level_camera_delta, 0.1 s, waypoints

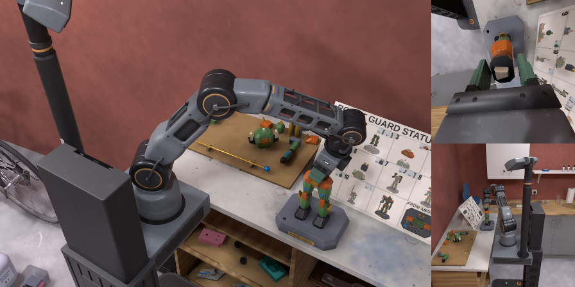R 257 893 935, -27 94 19, 56 0 83, 52. Base. Camera 1121, -2 64 77, 100 4 0

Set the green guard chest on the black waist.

R505462503501500501500
